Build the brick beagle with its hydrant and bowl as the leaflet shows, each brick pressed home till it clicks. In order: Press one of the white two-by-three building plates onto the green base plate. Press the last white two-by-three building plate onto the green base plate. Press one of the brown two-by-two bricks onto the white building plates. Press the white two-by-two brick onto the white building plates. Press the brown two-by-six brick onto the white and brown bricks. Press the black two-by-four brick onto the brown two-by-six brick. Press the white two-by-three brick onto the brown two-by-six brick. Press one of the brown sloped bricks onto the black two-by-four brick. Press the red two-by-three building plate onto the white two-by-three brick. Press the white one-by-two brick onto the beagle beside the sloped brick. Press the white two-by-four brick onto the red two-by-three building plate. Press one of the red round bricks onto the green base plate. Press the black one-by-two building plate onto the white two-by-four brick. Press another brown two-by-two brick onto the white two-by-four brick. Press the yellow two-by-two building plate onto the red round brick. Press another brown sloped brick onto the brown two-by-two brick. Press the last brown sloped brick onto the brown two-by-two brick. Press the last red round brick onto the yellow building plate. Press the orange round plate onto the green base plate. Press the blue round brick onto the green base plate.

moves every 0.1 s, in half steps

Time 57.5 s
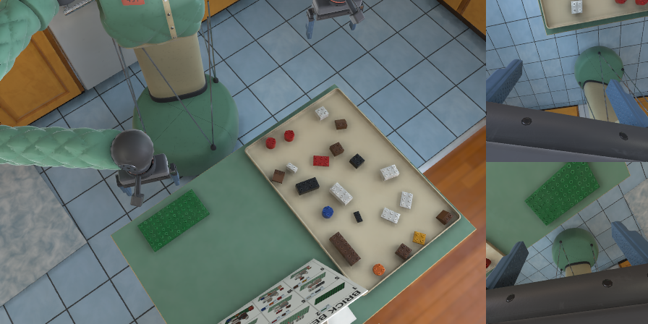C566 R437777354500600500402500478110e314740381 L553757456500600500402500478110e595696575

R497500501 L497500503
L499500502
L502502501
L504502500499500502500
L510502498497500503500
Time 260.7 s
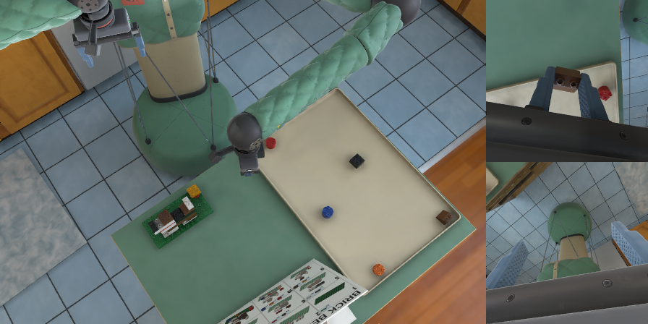C566 R422724414500600500402500478110e302702395 L493801375500600500493500600031e590732459

L408480445499560502500e430492411
L404480446500560500500e424494411
L404480446498558499500e420500414
L406480446498556499500e418498419
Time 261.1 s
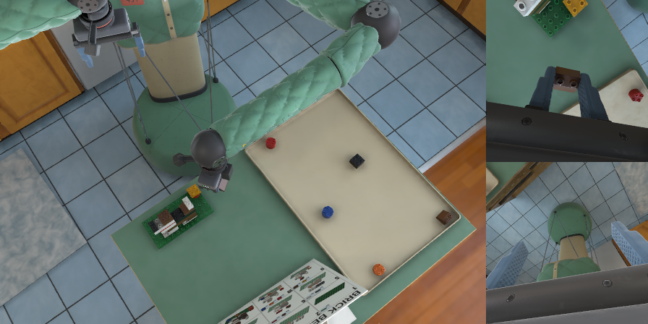C566 R422724414500600500402500478110e302702395 L473797363500600500536499593031e575730441

L406480445499556502500e417496425
L406480445499554502500
L408482445498550499500
L410490446498546499500e409508435
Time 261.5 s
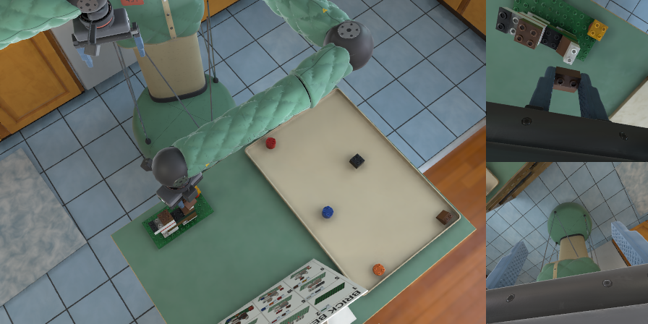C566 R422724414500600500402500478110e302702395 L453793350501600501570499572031e557729426

L417498451499540502500e415510444
L435514464499528502500e433514459
L456530476497516501500
L481534489
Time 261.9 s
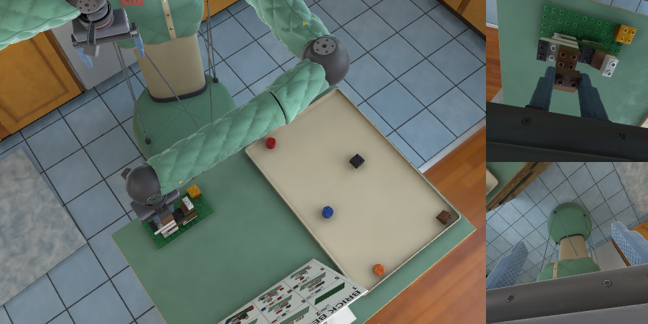C566 R421724414500600500402500478110e303702395 L440796342500600500582500558031e543731417

L496530498
L503520503
L503512503
hold
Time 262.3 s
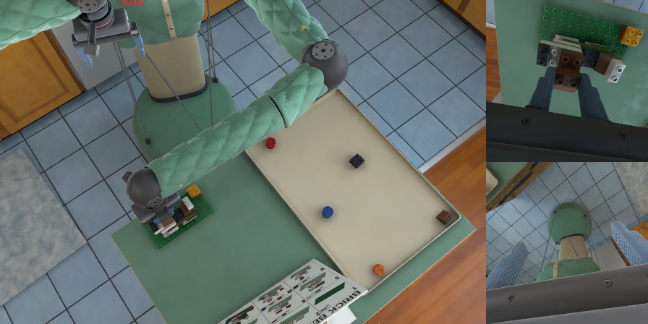C566 R422724414500600500402500478110e302702395 L440800342500600500582500558031e542734416

hold
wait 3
L503500503
L505500504
hold
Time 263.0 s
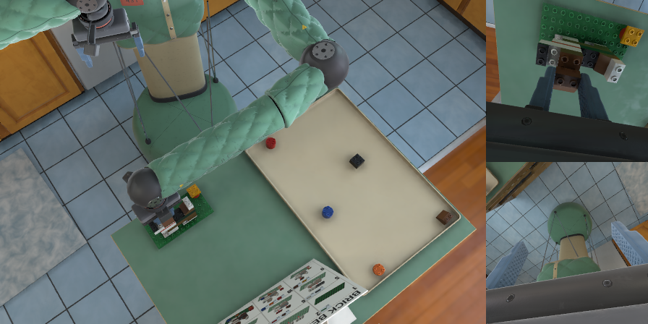C566 R422724414500600500402500478110e302702395 L440800342500600500582500558031e543734416

hold
hold
L503504503
L503508503
L501508503
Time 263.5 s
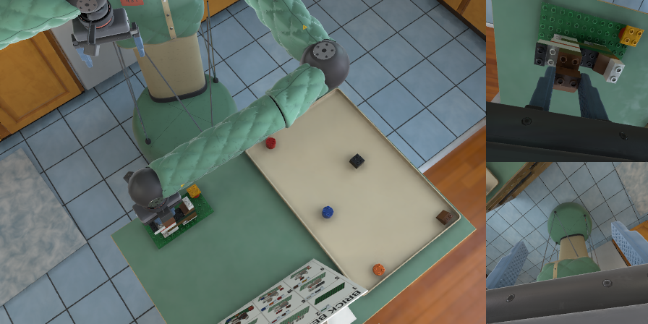C566 R422724414500600500402500478110e302702395 L441801342500600500582500558031e543735416

L501506503
L501506503
hold
L501502503
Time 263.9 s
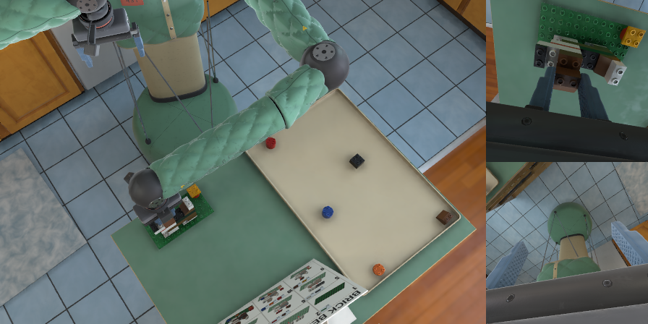C566 R422724414500600500402500478110e302702395 L441802342500600500582500558031e543735416

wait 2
L501506503
L501510503
L501510503
L501510503
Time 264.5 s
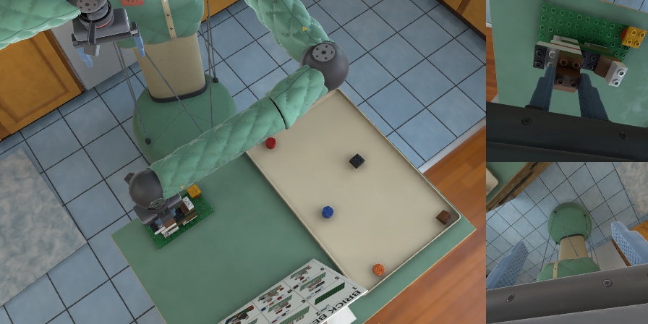C566 R422724414500600500402500478110e302702395 L441803342500600500582500558031e543736416

hold
hold
L501504503
L501500503
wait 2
L501498503
L501498503500500500510
hold
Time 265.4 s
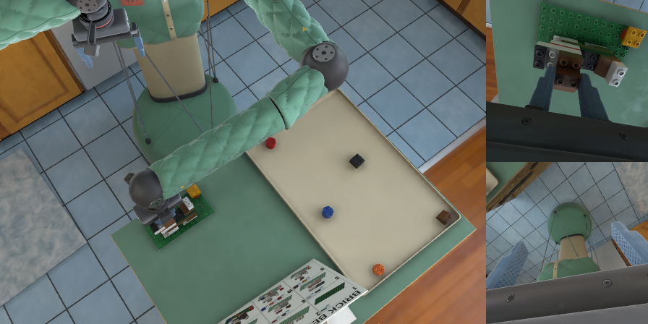C566 R422724414500600500402500478110e302702395 L441803342500600500582500558031e543736416

hold
hold
L504496502
L507478503
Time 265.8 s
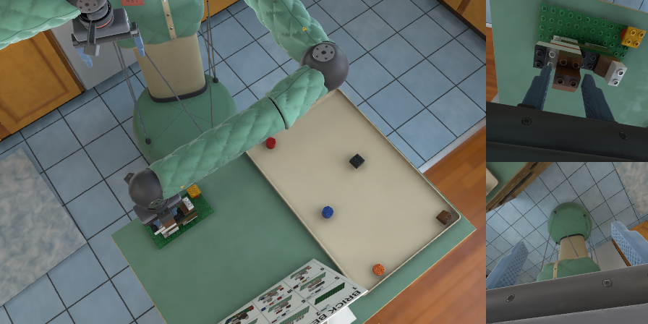C566 R422724414500600500402500478110e302702395 L441802342500600500582500558041e543736416

L516460503500498500500e503482503
L547462504500488500500e522480514
L579474505500478500500e545490527
L603492505500466500500e563498540
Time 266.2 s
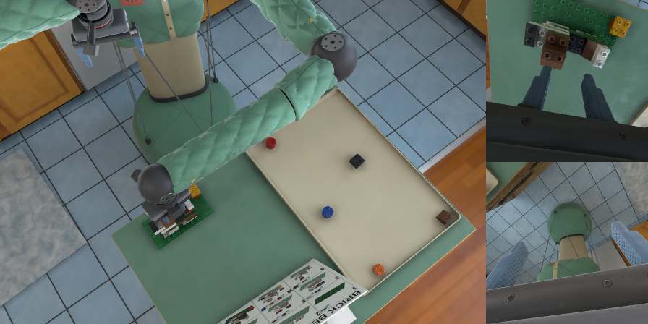C566 R421724414500600500402500478110e303702395 L450795342500600500576500565041e550731420

L610504504500456500506e564504542
L615512504500452500500e565508545
L612514505500450500500e558512542
L613514503500448500500e555512543
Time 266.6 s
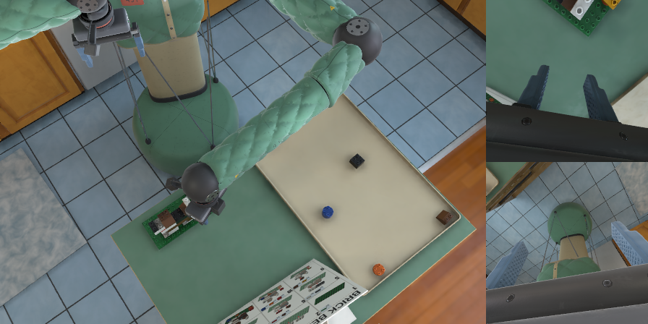C566 R422724414500600500402500478110e302702395 L474797343500600500549500587047e564732431

L610516504500446500500e553514544
L610514504500444500500e550512545
L612516505500442500500e545510542
L613514503500442500500e541510540
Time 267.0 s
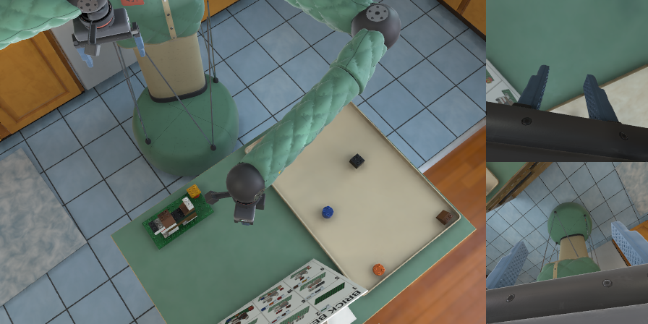C566 R422724414500600500402500478110e302702395 L498800344500600500509500600047e577733443

L610514504501442498500e537514539
L610514504501442498500e534512537
L608516503500442500500e530510536
L608514503500440500500e528510535
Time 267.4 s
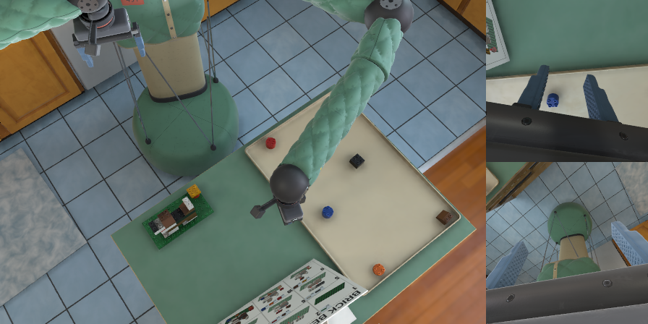C566 R422724414500600500402500478110e302702395 L523803344500600500466500594047e586735453

L606514504500440500500e523512528
L608512505501440498500e521512527
L608514503501440498500e519512526
L604512503498442499500e516508523
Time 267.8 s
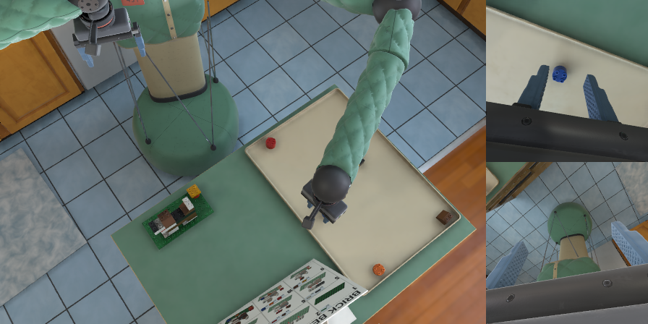C566 R422724414500600500402500478110e302702395 L543806345500600501432499574047e592737462

L610514504498440499500
L610514504500440500500
L608514503500440500500e508514510
L610516504501440498500e505506509
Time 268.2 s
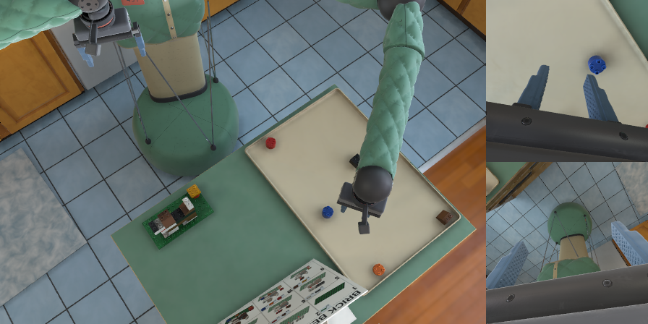C566 R422724414500600500402500478110e302702395 L570809345499600500405499531047e597739469

L608514503499442497500
L610512504499442497500
L610514504500442500500e499514497
L608514503500446500500e494508489
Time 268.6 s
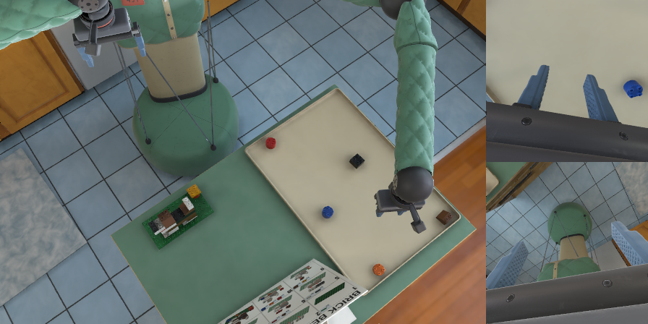C566 R422724414500600500402500478110e302702395 L594812346499600500401499488047e599741472

L608512503501448498500
L608514505499450497500
L608514505499452497500
L603516505500456500500e482518463
